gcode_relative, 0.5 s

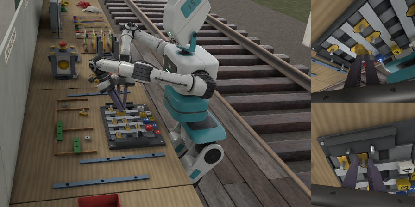R 372 -114 49, 10 28 -96, -93 36 0, 22. L 403 52 122, -45 30 -84, -56 -83 0, 11. Base. Camera 729 1620 953, -27 -85 -44, -96 27 7

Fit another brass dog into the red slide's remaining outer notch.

T1 G91 G1 X2.2 Y-0.6 Z24.4 A-0.3 B-0.3 C0.5 S37.9
T2 G91 G1 X-45.0 Y65.8 Z-1.7 A0.2 B0.5 C-42.0 S0.0
